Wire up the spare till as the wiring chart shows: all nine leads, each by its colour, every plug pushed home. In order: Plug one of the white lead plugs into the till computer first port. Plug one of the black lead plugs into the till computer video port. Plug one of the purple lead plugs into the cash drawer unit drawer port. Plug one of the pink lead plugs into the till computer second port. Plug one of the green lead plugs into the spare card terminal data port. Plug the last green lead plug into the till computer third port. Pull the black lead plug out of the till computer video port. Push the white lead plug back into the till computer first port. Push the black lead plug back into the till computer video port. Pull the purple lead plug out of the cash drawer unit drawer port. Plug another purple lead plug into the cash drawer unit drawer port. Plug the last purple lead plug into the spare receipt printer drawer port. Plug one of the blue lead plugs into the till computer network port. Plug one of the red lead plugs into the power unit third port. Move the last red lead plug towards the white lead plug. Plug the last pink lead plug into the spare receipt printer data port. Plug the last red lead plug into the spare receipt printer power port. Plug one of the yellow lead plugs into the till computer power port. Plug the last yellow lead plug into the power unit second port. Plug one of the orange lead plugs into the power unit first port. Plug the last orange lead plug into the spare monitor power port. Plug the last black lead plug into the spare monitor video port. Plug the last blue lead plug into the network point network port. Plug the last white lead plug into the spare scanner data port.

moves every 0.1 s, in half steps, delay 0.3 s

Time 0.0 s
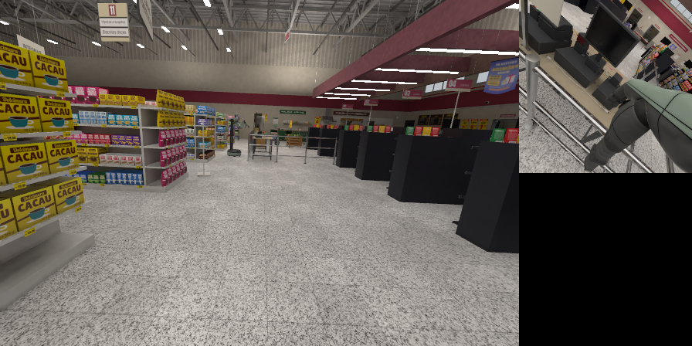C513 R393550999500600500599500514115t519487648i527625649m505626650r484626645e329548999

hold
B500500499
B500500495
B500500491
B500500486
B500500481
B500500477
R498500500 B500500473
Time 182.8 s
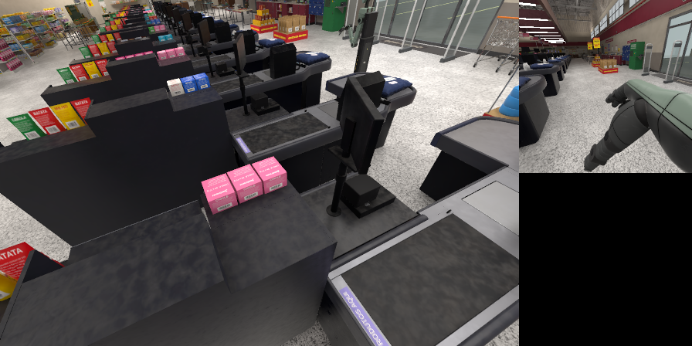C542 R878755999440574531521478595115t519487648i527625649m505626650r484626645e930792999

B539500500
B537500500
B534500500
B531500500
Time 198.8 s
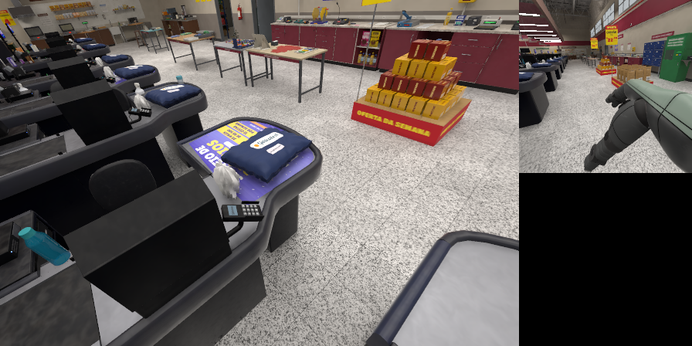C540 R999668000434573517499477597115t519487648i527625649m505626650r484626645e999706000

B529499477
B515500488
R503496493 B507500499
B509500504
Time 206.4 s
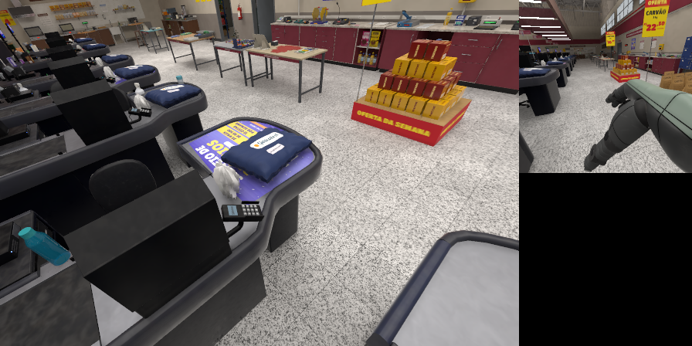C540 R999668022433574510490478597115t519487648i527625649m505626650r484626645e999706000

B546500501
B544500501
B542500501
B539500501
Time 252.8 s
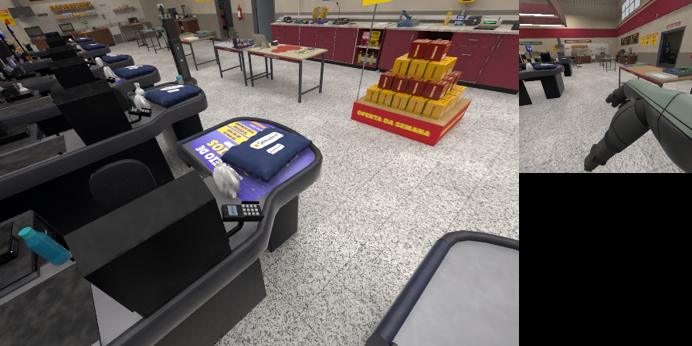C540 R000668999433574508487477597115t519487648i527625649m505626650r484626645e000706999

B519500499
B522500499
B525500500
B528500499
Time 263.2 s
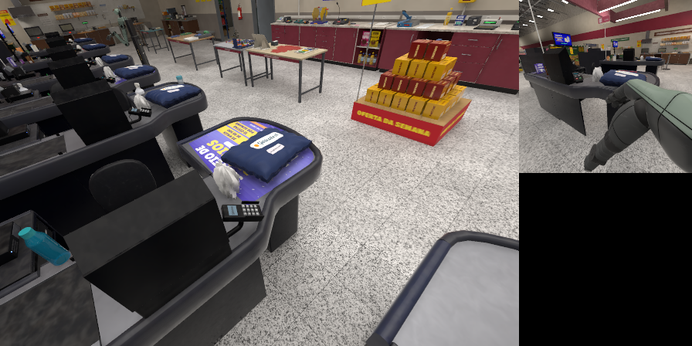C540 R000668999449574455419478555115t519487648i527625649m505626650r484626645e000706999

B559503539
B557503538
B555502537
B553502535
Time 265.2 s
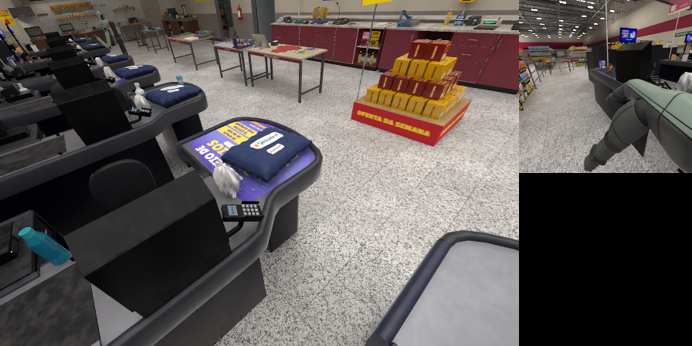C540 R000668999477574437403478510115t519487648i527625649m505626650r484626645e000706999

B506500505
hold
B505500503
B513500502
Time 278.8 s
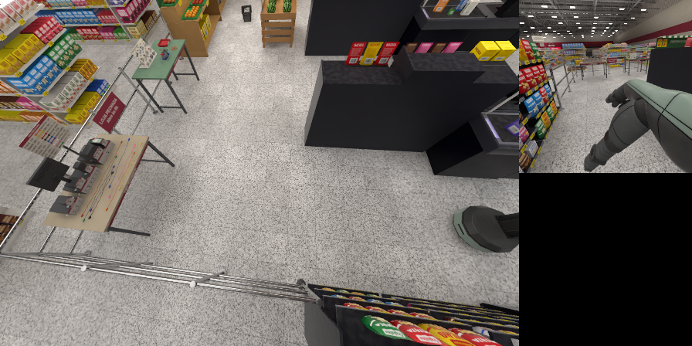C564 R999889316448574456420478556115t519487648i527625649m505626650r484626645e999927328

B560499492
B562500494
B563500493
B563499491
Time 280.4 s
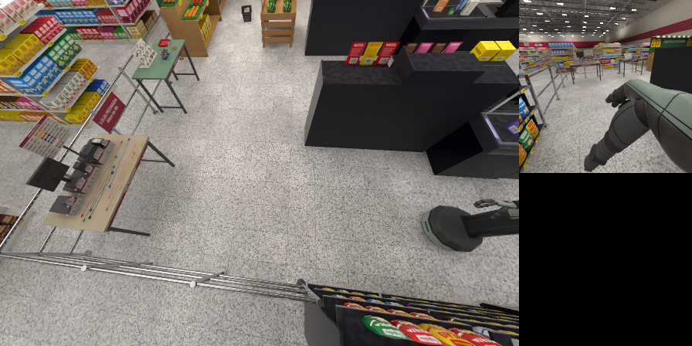C564 R942890333445574461426478563115t519487648i527625649m505626650r484626645e999927335

B527500496
B522500497
B516500498
B510500499
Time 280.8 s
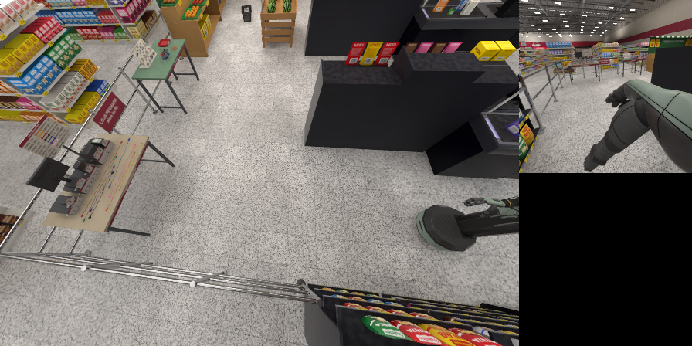C564 R925890337444574462427478564115t519487648i527625649m505626650r484626645e999927337

hold
hold
hold
hold
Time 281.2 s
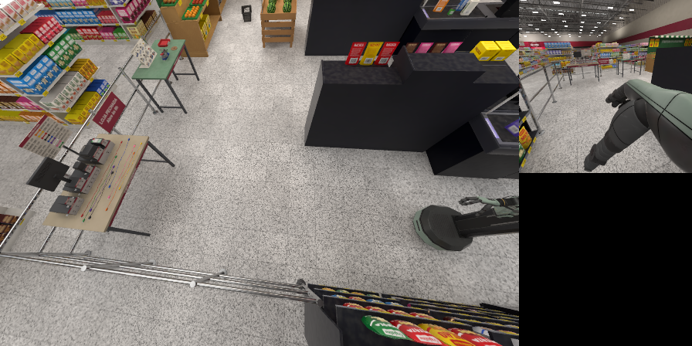C564 R917890339444574462427478565115t519487648i527625649m505626650r484626645e999927339

hold
hold
B501500500
B504500500
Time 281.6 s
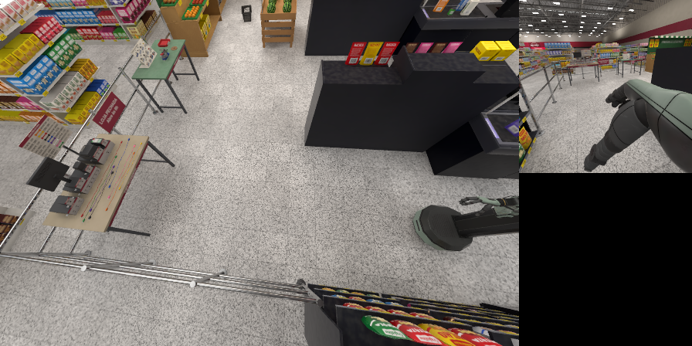C564 R918890338444574462427478565115t519487648i527625649m505626650r484626645e999927338

B508500500
B511500499
B513500499
B516500499
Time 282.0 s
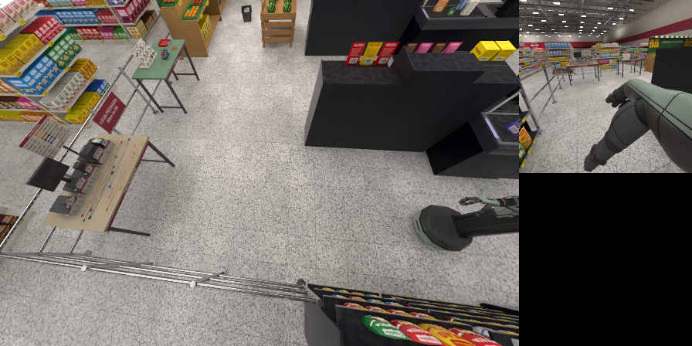C564 R917889338444574462427478565115t519487648i527625649m505626650r484626645e999927339

B520500500
B523500500
B525500499
B528500499
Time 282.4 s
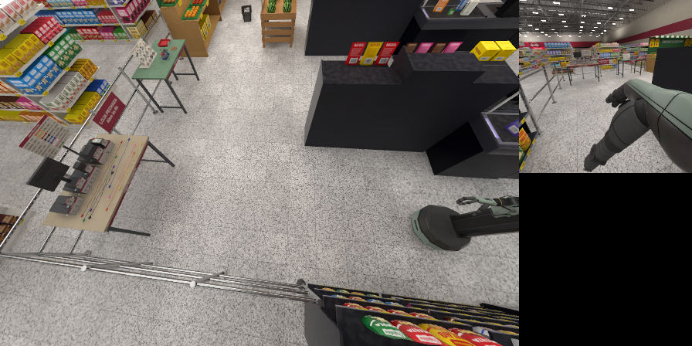C564 R911890339444574462427478565115t519487648i527625649m505626650r484626645e999927339

B531500499
B534500499
B537500499
B539500500
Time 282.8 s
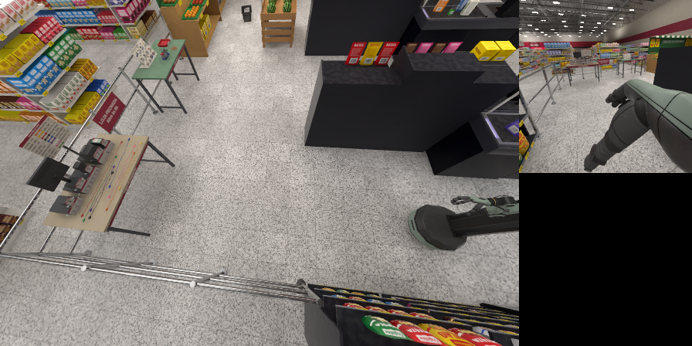C564 R900890340444574462427478565115t519487648i527625649m505626650r484626645e999927340

B542500500
B544500499
B546500499
B548500500
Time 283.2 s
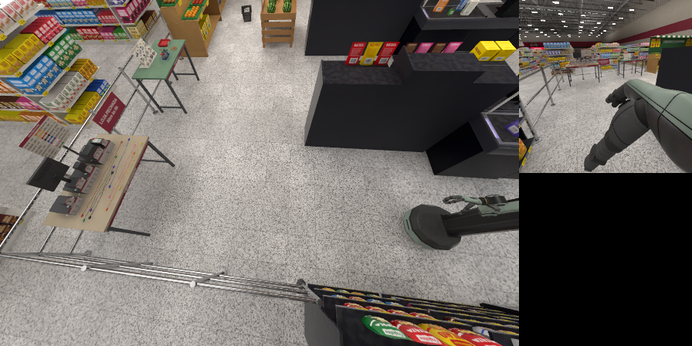C564 R884890342444574462427478565115t519487648i527625649m505626650r484626645e989927342

B551500500
B553500499
B554500499
B556500499
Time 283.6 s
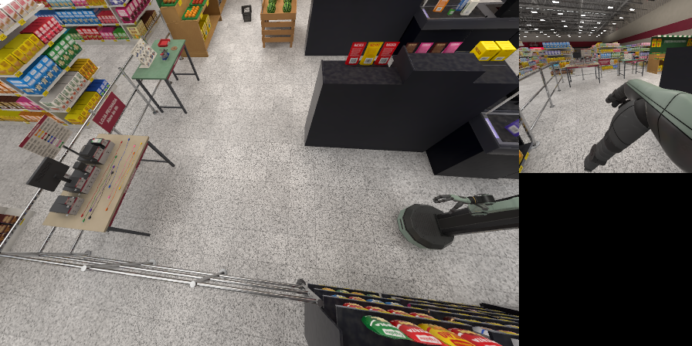C564 R864890345444574462427478565115t519487648i527625649m505626650r484626645e969927344

B558500499
B560500499
B561500500
B562500500
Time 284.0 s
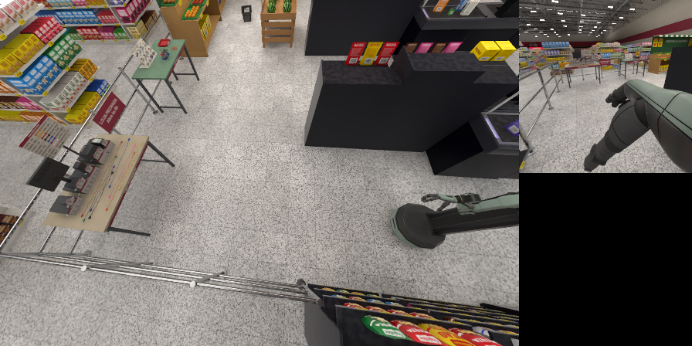C564 R839890348444574463428478565115t519487648i527625649m505626650r484626645e945927347

B563500499
B564500499
B565500499
B566500499
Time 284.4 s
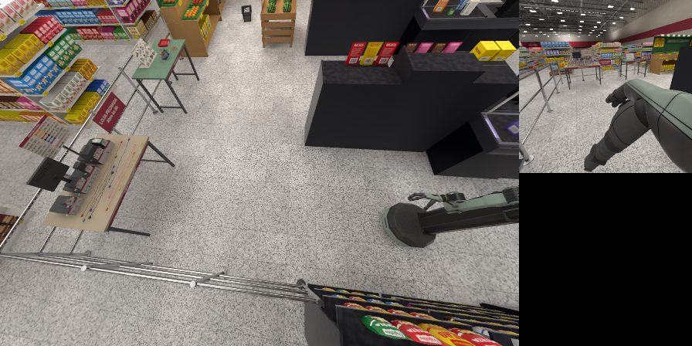C564 R812890351444574463428478565115t519487648i527625649m505626650r484626645e917927350

B566500499
B566500499
B567500499
B567500499
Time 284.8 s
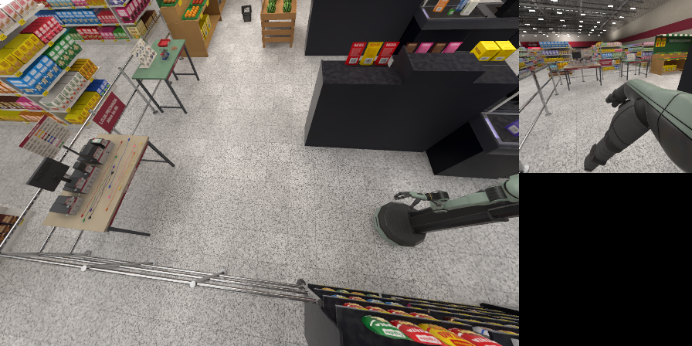C564 R783890354443574463428478566115t519487648i527625649m505626650r484626645e888927353

B567500499
B567500500
B566500500
B566500499
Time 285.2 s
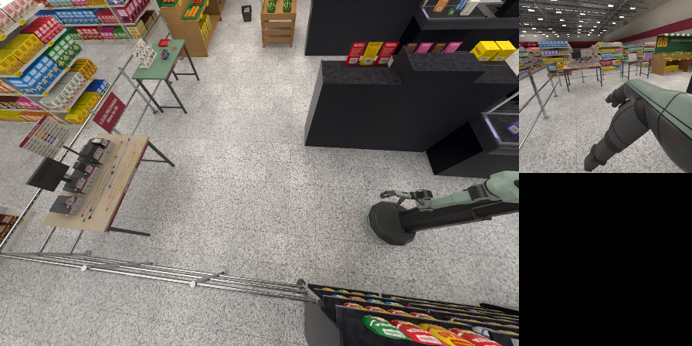C564 R753890358443574463428478566115t519487648i527625649m505626650r484626645e859927357

B566500499
B564500499
B563500499
B563500499
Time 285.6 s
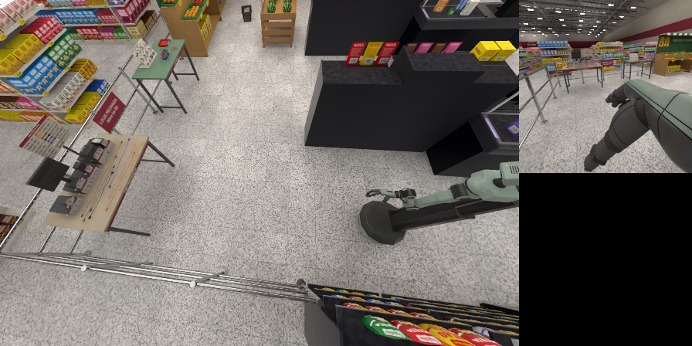C564 R724890362443574463428478566115t519487648i527625649m505626650r484626645e829927360

B562500499
B560500499
B558500500
B557500500
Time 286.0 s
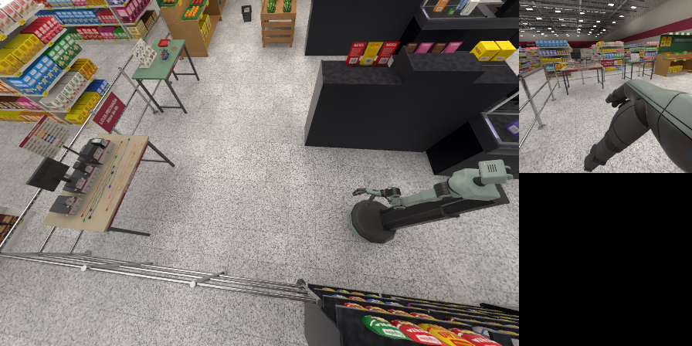C564 R695890365443574463428478566115t519487648i527625649m505626650r484626645e800927364

B555500499
B553500499
B552500499
B550500499
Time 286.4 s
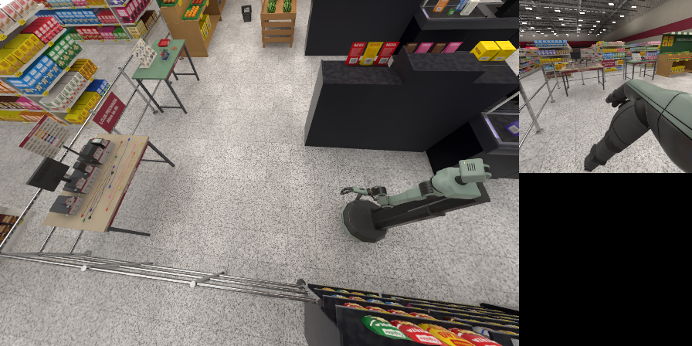C564 R669890369443574463428478566115t519487648i527625649m505626650r484626645e774927367

B547500500
B545500500
B543500500
B540500499
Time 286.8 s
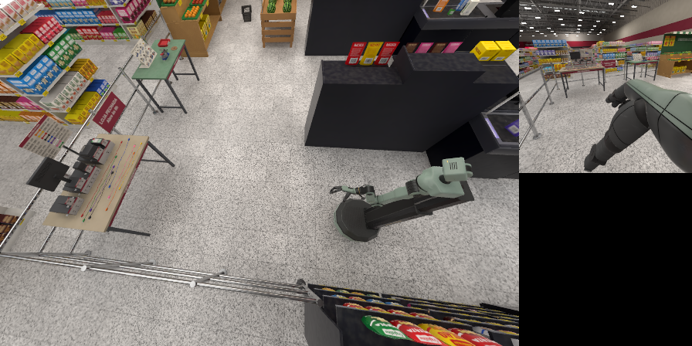C564 R646890372443574463429478566115t519487648i527625649m505626650r484626645e751927370

B537500499
B535500500
B533500500
B530500500
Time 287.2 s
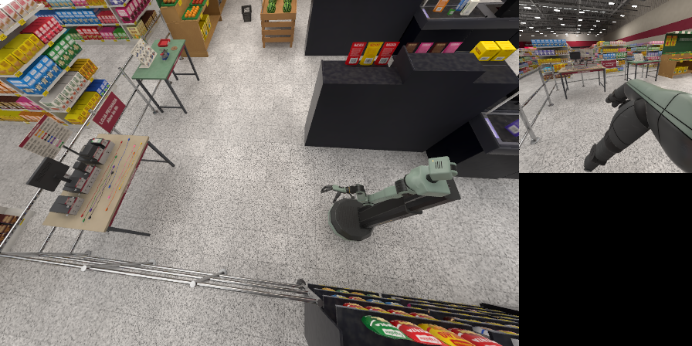C564 R626890374443574464429478566115t519487648i527625649m505626650r484626645e732927372

B526500499
B523500499
B521500500
B518500500
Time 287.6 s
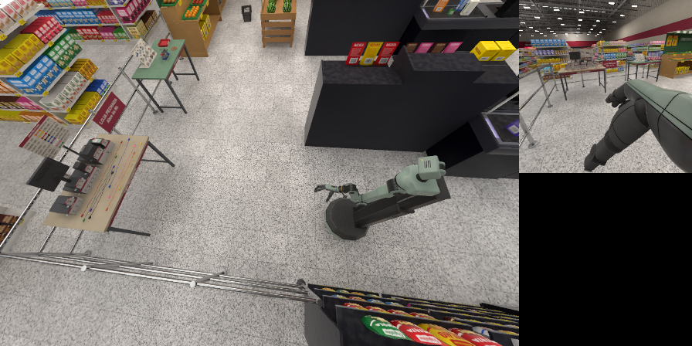C564 R612890376443574464429478566115t519487648i527625649m505626650r484626645e717927374

B515500500
B512500500
B509500500
B505500500
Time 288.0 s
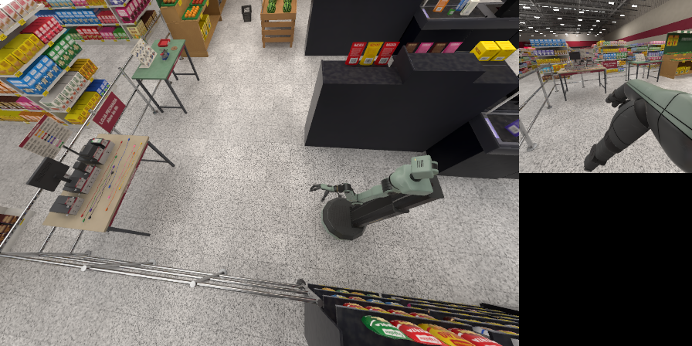C564 R602890378443574464429478567115t519487648i527625649m505626650r484626645e708927375

hold
B502500501
B505500501
B509500500
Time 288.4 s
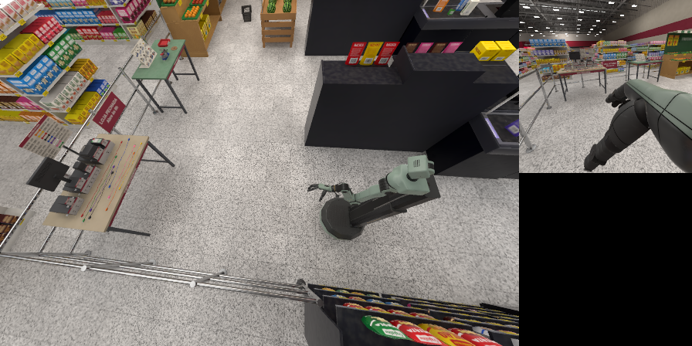C564 R598890378443574464429478567115t519487648i527625649m505626650r484626645e704927376

B513500500
B517500500
B521500500
B525500500
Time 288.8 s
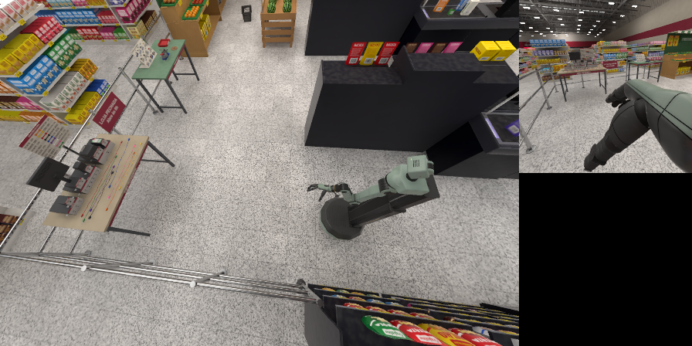C564 R597889378443574464429477567115t519487648i527625649m505626650r484626645e702927376

B529500500
B533500500
B536500500
B539500499
